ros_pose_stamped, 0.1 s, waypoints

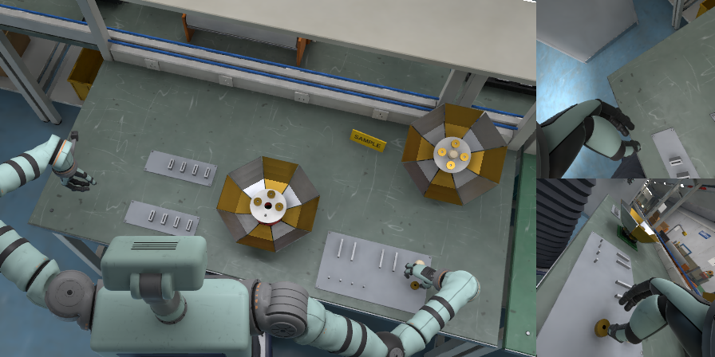R 181 -633 64, 1 1 -100, 71 70 1, 32, tips 13 17 105, 20 62 105, 5 62 105. L 429 319 217, -1 -59 -80, 15 -80 59, 16, tips 13 -25 105, 20 -54 105, 6 -54 106. Base. Camera -234 -222 1718, 41 1 -91, 0 -100 -1
right_pose: {position: {x: 0.1807, y: -0.6330, z: 0.0642}, orientation: {x: 0.387, y: 0.922, z: 0.006, w: 0.002}}
right_gripper: {position: 0.0323}
right_thumb: {thumb_x: 0.0127, thumb_y: 0.0170, thumb_z: 0.1046}
right_index: {index_x: 0.0199, index_y: 0.0620, index_z: 0.1054}
right_middle: {middle_x: 0.0051, middle_y: 0.0619, middle_z: 0.1054}
left_pose: {position: {x: 0.4286, y: 0.3192, z: 0.2172}, orientation: {x: 0.947, y: 0.070, z: -0.029, w: 0.311}}
left_gripper: {position: 0.0165}
left_thumb: {thumb_x: 0.0126, thumb_y: -0.0249, thumb_z: 0.1047}
left_index: {index_x: 0.0203, index_y: -0.0539, index_z: 0.1054}
left_middle: {middle_x: 0.0056, middle_y: -0.0541, middle_z: 0.1057}
base: {forward: 0.0000, left: 0.0000, turn_left: 0.000}

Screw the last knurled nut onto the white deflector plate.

right_pose: {position: {x: 0.1757, y: -0.6422, z: 0.0610}, orientation: {x: 0.383, y: 0.924, z: 0.000, w: -0.001}}
right_gripper: {position: 0.0320}
right_thumb: {thumb_x: 0.0127, thumb_y: 0.0174, thumb_z: 0.1047}
right_index: {index_x: 0.0201, index_y: 0.0612, index_z: 0.1057}
left_pose: {position: {x: 0.4284, y: 0.3199, z: 0.2172}, orientation: {x: 0.948, y: 0.069, z: -0.028, w: 0.311}}
left_gripper: {position: 0.0167}
left_thumb: {thumb_x: 0.0117, thumb_y: -0.0254, thumb_z: 0.1048}
left_index: {index_x: 0.0202, index_y: -0.0531, index_z: 0.1054}
left_middle: {middle_x: 0.0055, middle_y: -0.0537, middle_z: 0.1057}
base: {forward: 0.0000, left: 0.0001, turn_left: 0.000}
